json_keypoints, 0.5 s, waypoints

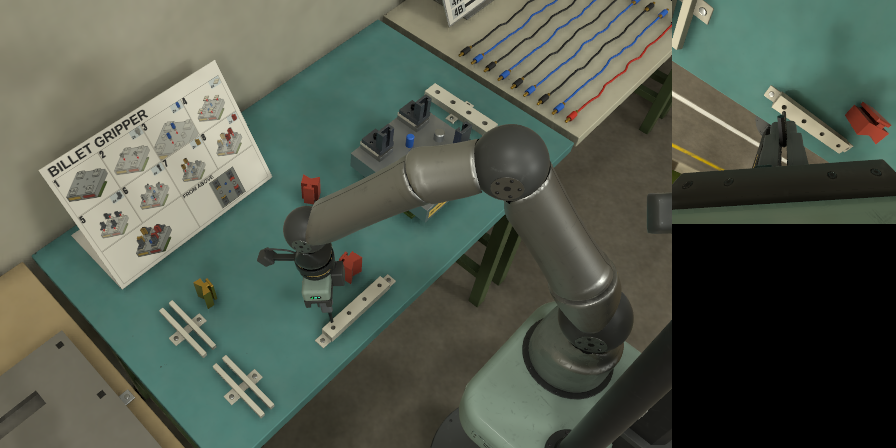R 420 248 108, -16 -3 -99, 67 -74 -8, 6. Base. Camera -17 663 1251, 40 -40 -82, -71 -71 0
{"arm": {"points": [438.7, 251.8, 226.9, 411.4, 257.1, 109.5, 428.6, 238.3, 107.4]}, "base": [0.0, 0.0, 0.000]}

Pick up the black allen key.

{"arm": {"points": [443.4, 188.0, 259.3, 419.3, 190.6, 141.4, 435.4, 178.5, 139.5]}, "base": [0.1, 0.0, 0.000]}
